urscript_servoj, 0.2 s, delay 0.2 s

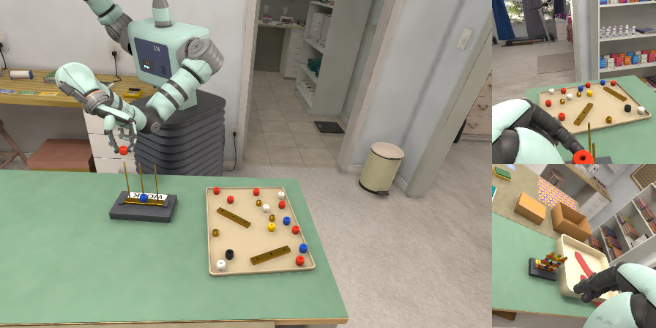R joints 151 47 -86 89 -107 111 -142, 406 3 474, 0 0 -100, 100 0 0, 81, tips 13 -10 103, 18 89 104, 3 90 105. L joints 58 -2 22 90 -12 -155 172, 529 376 174, 41 49 -77, 77 -64 0, 7, tips 13 -27 104, 13 -54 105, 6 -37 53. Torso joints 238. Base. Camera 882 936 536, -73 -44 -53, -56 82 9
servoj([2.6350, 0.8196, -1.4936, 1.5489, -1.8737, 1.9412, -2.4832]) # right
rq_move(0) # right
set_thumb([0.013, -0.010, 0.103]) # right
set_index([0.018, 0.089, 0.104]) # right
set_middle([0.003, 0.090, 0.105]) # right
servoj([1.0206, -0.0397, 0.3848, 1.5765, -0.2128, -2.7121, 2.9979]) # left
rq_move(234) # left
set_thumb([0.013, -0.027, 0.104]) # left
set_index([0.013, -0.054, 0.105]) # left
set_middle([0.006, -0.037, 0.053]) # left
set_torso([0.238])
set_base([0.000, 0.000, 0.0000])

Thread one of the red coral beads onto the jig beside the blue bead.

servoj([2.6353, 0.8201, -1.4934, 1.5497, -1.8736, 1.9415, -2.4830]) # right
servoj([1.0295, -0.0018, 0.3945, 1.5220, -0.2032, -2.6695, 2.9948]) # left
rq_move(255) # left
set_thumb([0.014, -0.033, 0.102]) # left
set_index([0.014, -0.048, 0.103]) # left
set_base([0.000, 0.000, -0.0003])
